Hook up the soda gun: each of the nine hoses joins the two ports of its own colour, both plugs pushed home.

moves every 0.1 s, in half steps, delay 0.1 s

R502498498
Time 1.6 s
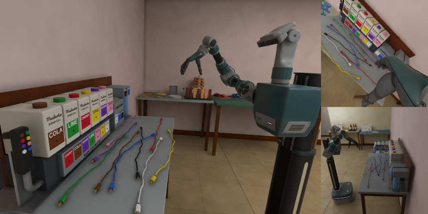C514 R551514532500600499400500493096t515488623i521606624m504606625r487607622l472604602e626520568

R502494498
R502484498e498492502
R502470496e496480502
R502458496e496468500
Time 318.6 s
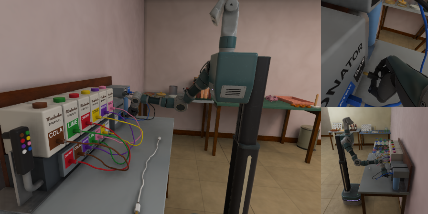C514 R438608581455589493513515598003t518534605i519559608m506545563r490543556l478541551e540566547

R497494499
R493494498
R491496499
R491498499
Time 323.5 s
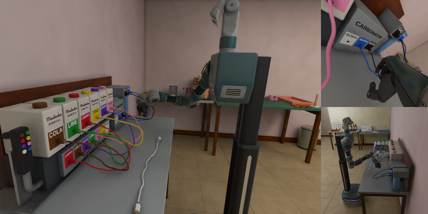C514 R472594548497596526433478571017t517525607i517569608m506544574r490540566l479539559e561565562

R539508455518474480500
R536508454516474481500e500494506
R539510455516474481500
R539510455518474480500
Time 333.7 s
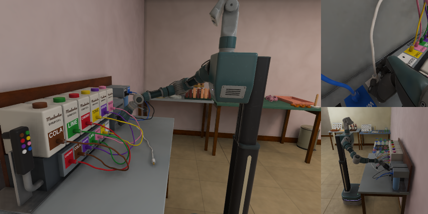C514 R428606551426555540493553415004t519533606i519559608m506545563r489544556l478542551e539542569

R483488500500500504500
R479486502
R478486504
R478486504
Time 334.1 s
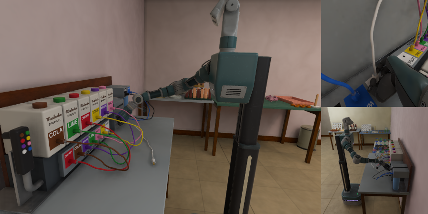C514 R426606551426554540493553415003t521534605i519560608m506545563r489544556l478542551e538543568

R484486502
hold
hold
R482488503
R479490502
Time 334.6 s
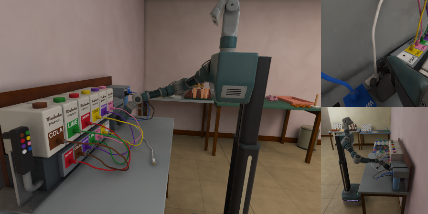C514 R426606551426554540493553415003t521534605i519560608m506545563r489544556l478542551e537543567

hold
R479490502500500504500
hold
hold
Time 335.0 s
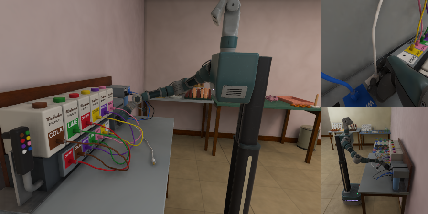C514 R426606551426554539494553415003t521534604i519560607m506545563r489544556l478542551e537543567

R494494500t499513494i502485492
R506496500t500505498i501494498
R508498499t499499500i499500500
R509496496t499498500i498501499
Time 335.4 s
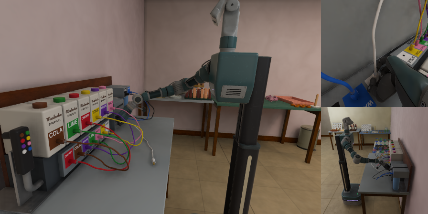C514 R426606551425553539493552415003t521534604i520560608m506545563r489544556l478542551e538543568

R523486487t499498500i499502499
R543472477500502500500t500497500i499502499
R568462470494508496500t500494500i499506499m500499502r500499501l500499501
R585456470486514492500t498494502i499507500m500499505r501497503
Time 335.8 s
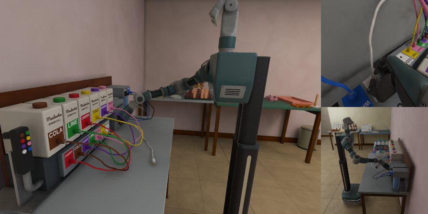C514 R432602548426554540492552415008t521531605i518562607m506545563r489543556l478542551e545541574

R588462473479520491500t497496501m500500506r500499505l501498505
R583468477477524490500t497498501i499502501m500500506r500498505l501499504
R580470480476526488500m500500505r500499503l501498504
R579470478476526488500m500499505r500498504l500499504
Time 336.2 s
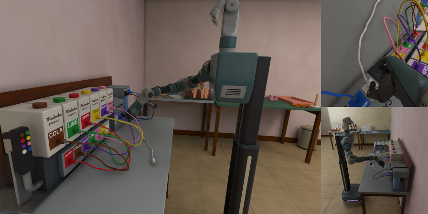C514 R452594543436565541481539410016t518525606i517569608m506545570r490541561l479540555e558536581

R575474473474526488500
R567480468474526488500r500500502
R551492455476526488500r500501502l501501501
R539500444476526488500
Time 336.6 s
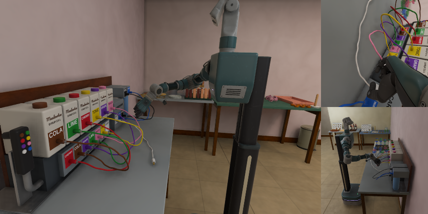C514 R468590537451578539466524409016t517525606i517569608m506544574r490540565l478539559e565533584

R531504437476526488500
R531506437476526488500
R531506437477526490500
R530506439477526490500
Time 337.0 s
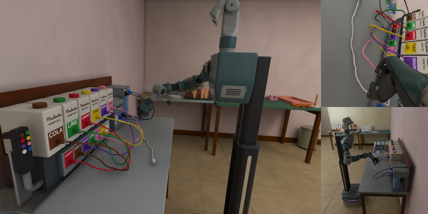C514 R475591524466588532450512414016t517525606i517569608m506544574r490540566l479539559e564539581

R529506437474526488500
R529506437474526488500
R532506438477526490500
R532508438477524490500e501528485
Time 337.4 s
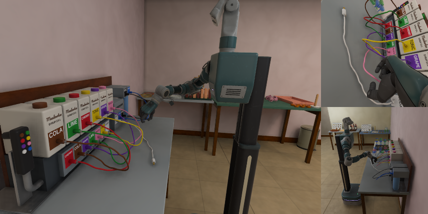C514 R482593510479596520435501424016t517525606i517569608m506544574r490540566l479539559e564546578

R532508438477524490500
R532508438476526488500
R530506439474526488500
R530508439475526490500
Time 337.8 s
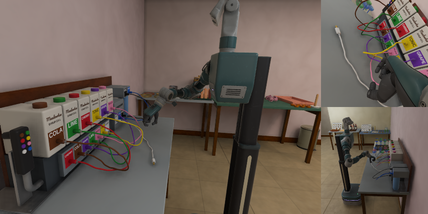C514 R490595495491600503420495440016t517525606i517569608m506544574r490540566l479539559e564554573

R525512437477526490500
R520516435476524488500
R513520433476524488500
R506524431477526490500
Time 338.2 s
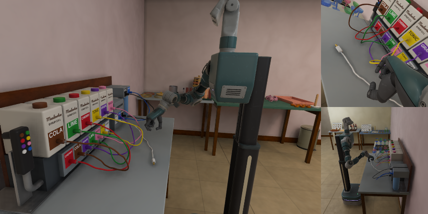C514 R494598480499599485409493458016t517525606i517569608m506544574r490540566l479539559e566565563

R503526430477526490500
R503528430477526490500
R503528430477526490500
R503526430477524490500
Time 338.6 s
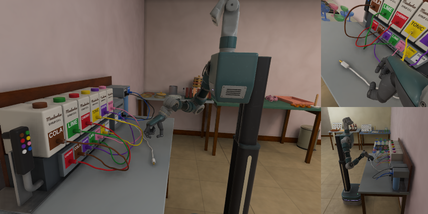C514 R495604464503595468403495478016t517525606i517569608m506544574r490540566l479539559e569577549

R505524440479522491500
R503520452483518494500
R503514464488512496500
R501510476492508497500
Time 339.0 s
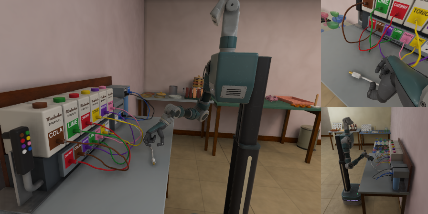C514 R495608453503589455400499492016t517525606i517569608m506544574r490540566l479539559e573583538

R501504487
R502500495500502500500
hold
R501500497500500500500
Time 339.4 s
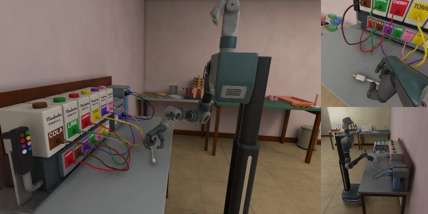C514 R495609452503588453400500494016t517525606i517569608m506544574r490540566l479539559e574584536

R500502496
R501510487500498500500
R501520474500494500500
R501528463500492500500
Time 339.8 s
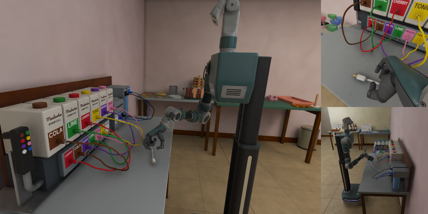C514 R495610450504588453400500493016t517525606i517569608m506544574r490540566l479539559e573585534

R501536459502492499500
R500536466503494501500e488504485
R500532478501496502500e493502492
R500524489
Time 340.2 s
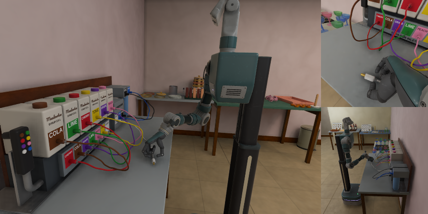C514 R495618442506589454401500488016t517525606i517569608m506544574r490540566l479539559e571586530

R503518492
hold
hold
R501500497
